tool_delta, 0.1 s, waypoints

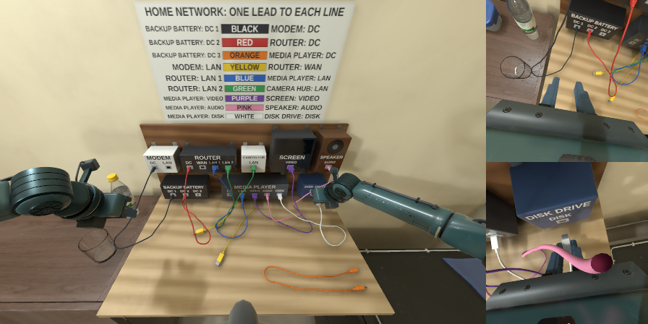R 311 528 486, -1 87 50, 100 0 2, 15. L -318 372 299, 0 87 49, 100 0 1, 30. Base. Head 0 34. Camera 590, 0 56 83, 100 0 0

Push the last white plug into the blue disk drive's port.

R505500506499501501485 L500500500 B500500500 E500498
